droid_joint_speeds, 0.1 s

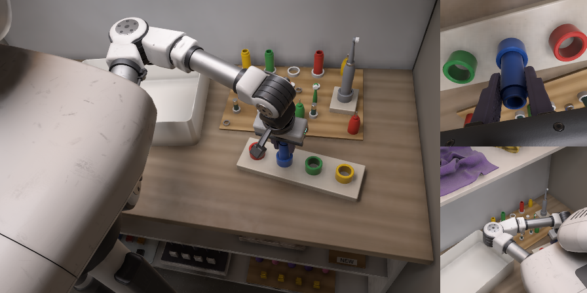R joints -29 94 92 134 101 89 76, 565 -214 87, 22 -1 -97, 1 100 0, 27. Torso joints 627. Base. Camera 52 -391 800, 51 36 -78, 40 -90 -16

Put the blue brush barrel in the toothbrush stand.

[0.01, -0.03, 0.08, -0.02, 0.07, -0.04, 0.00, 1.00, 0.000, 0.000, 0.000, 0.00]
